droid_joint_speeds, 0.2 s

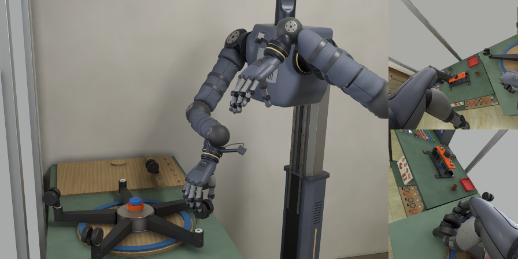R joints 41 -4 -74 77 10 -70 57, 480 170 165, -4 3 -100, 94 35 -2, 44, tips 15 17 124, 21 76 125, 4 77 125, -12 77 122, -27 73 110. L joints 43 71 -14 130 71 -97 42, 440 330 508, 0 0 -100, -100 0 0, 96, tips 15 12 123, 21 -106 124, 4 -106 125, -13 -107 122, -28 -104 102. Torso joints 900. Base. Camera 1241 1353 796, -50 -82 -27, -86 52 2

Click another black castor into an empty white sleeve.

[0.18, -0.10, -0.18, -0.25, 0.24, 0.22, -0.03, 0.69, 0.000, 0.000, 0.000, 0.000, 0.000, 0.000, 0.000, 0.000, 0.000, 0.000, 0.000, 0.000, 0.000, 0.000, 0.000, -0.01, 0.01, 0.01, 0.01, 0.00, 0.01, 0.01, 0.00, 0.000, 0.000, 0.000, 0.000, 0.000, 0.000, 0.000, 0.000, 0.000, 0.000, 0.000, 0.000, 0.000, 0.000, 0.000, 0.002, 0.000, 0.000, 0.00]
